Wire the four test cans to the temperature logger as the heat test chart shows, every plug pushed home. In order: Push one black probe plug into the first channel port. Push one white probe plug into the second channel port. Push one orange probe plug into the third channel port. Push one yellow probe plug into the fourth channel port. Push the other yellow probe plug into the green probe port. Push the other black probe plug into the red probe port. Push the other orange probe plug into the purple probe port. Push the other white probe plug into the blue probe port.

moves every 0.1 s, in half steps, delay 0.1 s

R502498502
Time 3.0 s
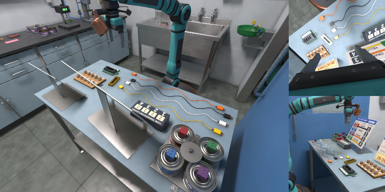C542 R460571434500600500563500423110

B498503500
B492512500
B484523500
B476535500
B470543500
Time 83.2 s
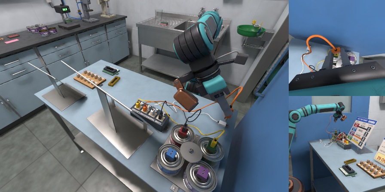C542 R563583317553576464474474407024

R451572394537548480500
R451578398527536487500
R451580406518526491500
R458578426508514496500
R467572445
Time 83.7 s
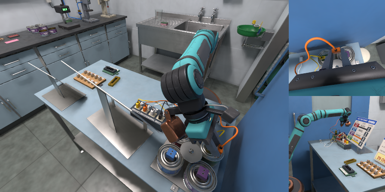C542 R552600294552579466446500416024

R480556469
R489540484
R496522496
R498508500
hold
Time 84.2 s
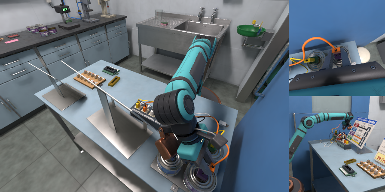C542 R549611288552578466444500417024

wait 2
R498498506
R496502508502502498500
R494504510
R494506510
R494506510
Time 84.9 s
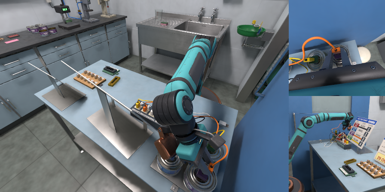C542 R548611289552578466444501417024

R496508510
R496508508
R498510506
R500510504
R500510504
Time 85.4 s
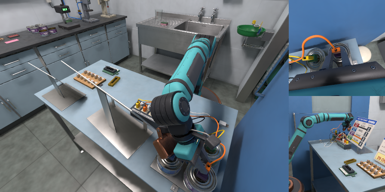C542 R547614290552578466443502418024

R500510504
R500510504
R500510502
R500512502
R500514502502500500500
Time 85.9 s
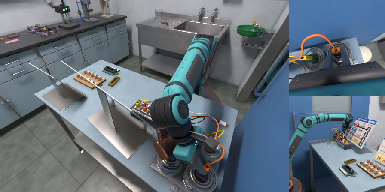C542 R547616290552578465443501418024

R500516502
R500516502
R500520502
R500522502
R500524502
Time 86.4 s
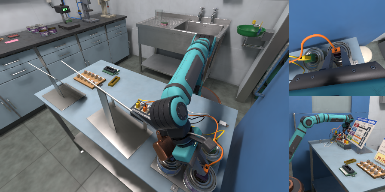C542 R547618290553577465443502418024

R500522502
R500526502
R500498502502500500500
hold
hold
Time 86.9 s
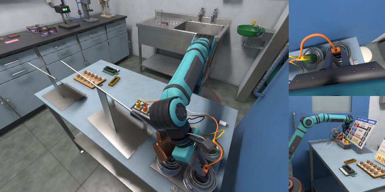C542 R547619290553577465443501418024

R500498502500500502500
hold
hold
R500496504500500500500
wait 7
R500496504500500500511
hold
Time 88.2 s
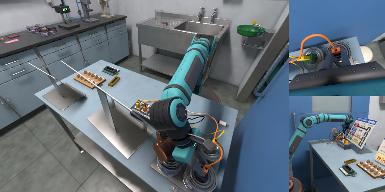C542 R547619290553577465443502418024

hold
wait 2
R498484502
R496464504500500502500
R496432508
R501402514
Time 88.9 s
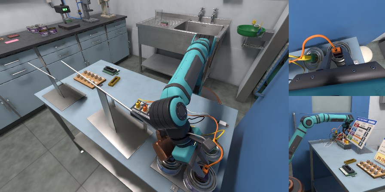C542 R547617290553578466443502418035

R528384531502500502500
R562380549
R600396571502498504500
R620418590502498506500
R627450604502500508500
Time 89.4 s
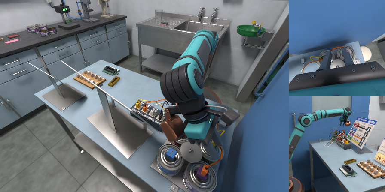C542 R555595297551579467443502418035

R626476614504500508500
R620498624504500508500
R612518631504498508500
R598542633504498508500
R587562634504498508500
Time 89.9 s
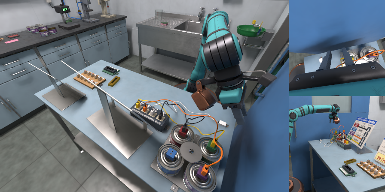C542 R582590321547583469443501418035

R570586629504500508500
R558604619504500508500
R539618600504500508500
R524624579504498506500
R515614553
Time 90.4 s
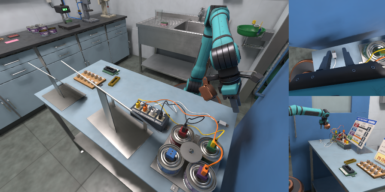C542 R597610348542586471443500418035

R508598534
R503572518500500502500
R500552510
R500528506
hold
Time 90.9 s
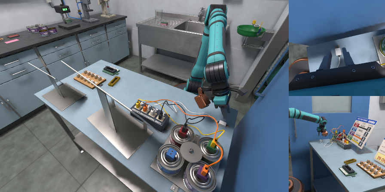C542 R599630355541587472444500417035

hold
hold
R500516502
R502538502
R502558502
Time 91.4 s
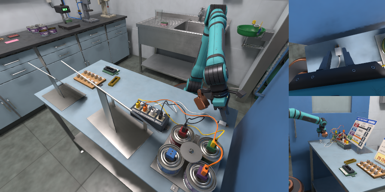C542 R599633355541587472444500417035

R500562502
R500550502
R500536502
R500518502
hold
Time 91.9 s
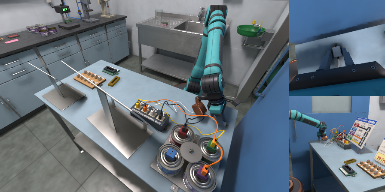C542 R599645355541587472444500417035

R500500504
hold
hold
R500498502500500500465
hold
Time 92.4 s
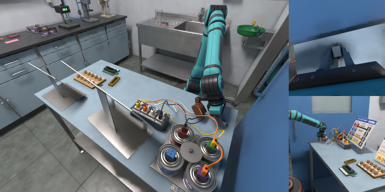C542 R599646355541587472444500417035

hold
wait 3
R500478502
R500456502
R500422500502500504500
R498394496506500508500
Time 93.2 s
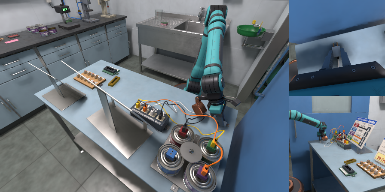C542 R599643355541587472444500417024

R489370484513500517500
R481360473517500525500
R466364462524500535500
R456374454528500541500
R441388447532500547500
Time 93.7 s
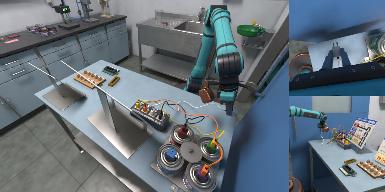C542 R596617351528594481444500417024

R431402443534500550500
R419418442535500552500
R413430440537500552500
R405444440537500554500
R401456439539500554500
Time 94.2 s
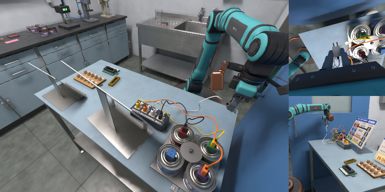C542 R581597339493600505444500417024

R397468441539500556500
R391478439537500554500
R387490441537498554500
R383500440537498552500
R379514440534500550500
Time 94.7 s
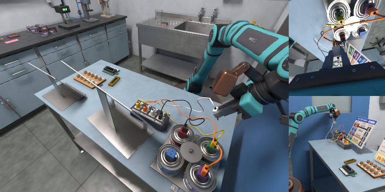C542 R559590325456584530444500417024

R377526438532500547500
R381540442528500541500
R391550447522498533500
R412558456515498523500
R430558465511498516500
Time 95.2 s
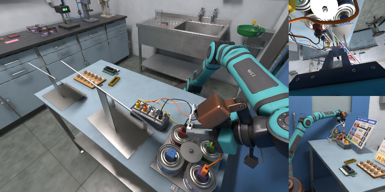C542 R534596311433558547443500418024

R457552476
R475540487
R490522496500500502500
hold
hold
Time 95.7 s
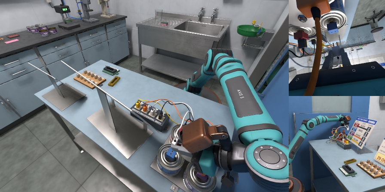C542 R524606306429550549444501417024

hold
hold
hold
R500498502
R500502502
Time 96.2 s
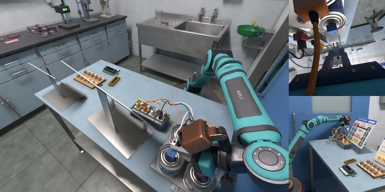C542 R524607306429550549444500417024

R500506502
R500510504
R500510504
R500510504
R500510504
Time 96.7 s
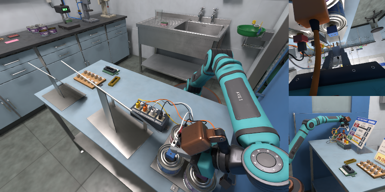C542 R524609306428550549444500417024

R500510504
R500510504498500500500
R500510502
R500510502
R500510502
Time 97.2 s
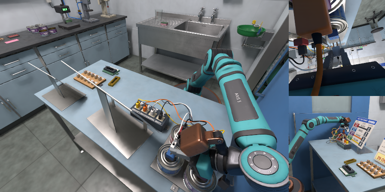C542 R524612306429550548444500417024

R500510504
R500510504
R500510504
R500510502
R500510502
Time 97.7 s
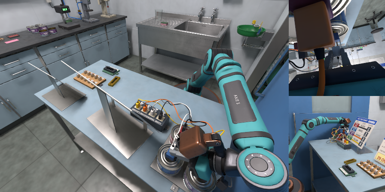C542 R524615306429550548444500417024

R500512502
R500512502
R500514502
R500514502
R500516502
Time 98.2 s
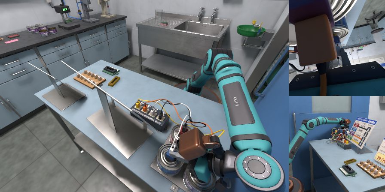C542 R524617306428550548444500417024

R500520502
R500522502
R500522502
R500524502
R500498502500500500500
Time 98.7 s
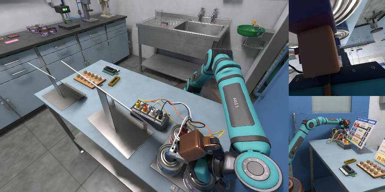C542 R524618306427549548444499417024

R500498502500500498500
hold
R500498504498500498500
hold
hold
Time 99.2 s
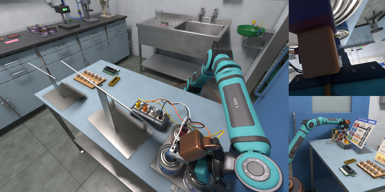C542 R524618306428549548444500417024

R500498502498500498512
hold
hold
hold
hold
hold
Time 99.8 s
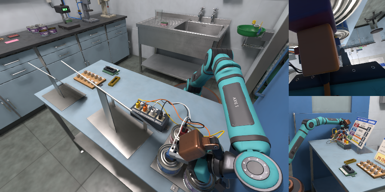C542 R524618306428550548444500417034

hold
R502482502
R506462500
R516428495
R524398495500500498500
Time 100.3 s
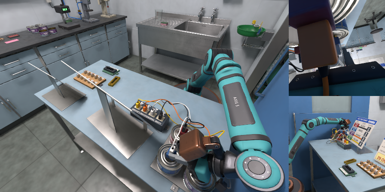C542 R524617305428550548444499417036

R537378516494500490500
R546374548485502479500
R556386583476502467500
R559406601472500457500
R559432607468500451500
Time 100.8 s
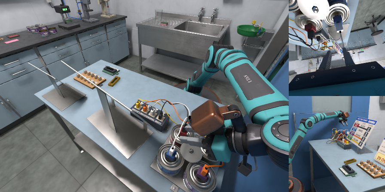C542 R532593311434561544444499417036

R559446607465500448500
R561456607463500446500
R563462609463500444500
R567468611463500446500
R570472615463500446500
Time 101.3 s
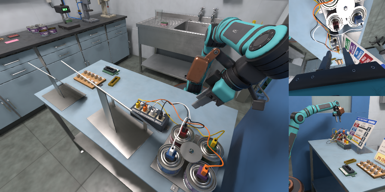C542 R545582334463589525444500417036

R571478613468500451500
R571480611472500457500
R565486599480502469500
R558490587487502479500
R543496568491500488500
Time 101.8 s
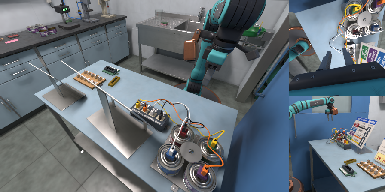C542 R560578357496600503444500417036

R530498551496500494500
R518498531
hold
hold
hold
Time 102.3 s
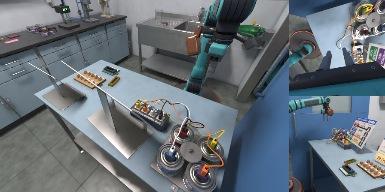C542 R566577367501600500444500417036

hold
hold
hold
hold
hold
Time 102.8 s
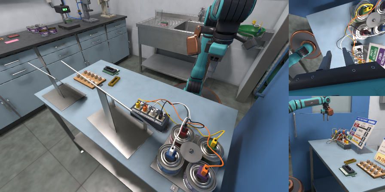C542 R566577367501600500444500417036

hold
hold
hold
hold
hold
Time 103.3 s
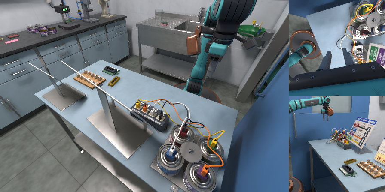C542 R566577367501600500444500417036

done
